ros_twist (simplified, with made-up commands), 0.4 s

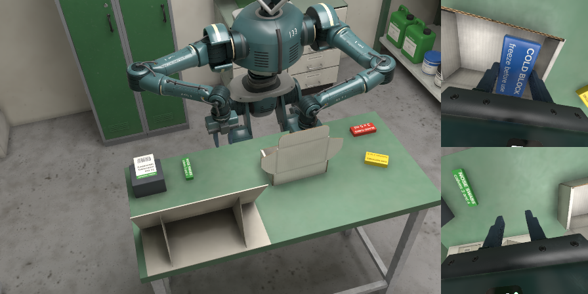R 333 -279 983, 0 0 -100, -1 100 0, 40. L 395 15 911, -1 -1 -100, 0 100 -1, 55. Base. Camera 1485 -531 2122, -70 14 -70, 26 96 -6

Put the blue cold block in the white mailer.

right_twist: {linear: {x: 0.000, y: 0.000, z: 0.000}, angular: {x: 0.00, y: 0.00, z: 0.00}}
right_gripper: {position: 0.040}
left_twist: {linear: {x: 0.005, y: 0.001, z: -0.108}, angular: {x: 0.00, y: 0.00, z: 0.01}}
left_gripper: {position: 0.052}
cmd_vel: {linear: {x: 0.000, y: 0.000}, angular: {z: 0.000}}
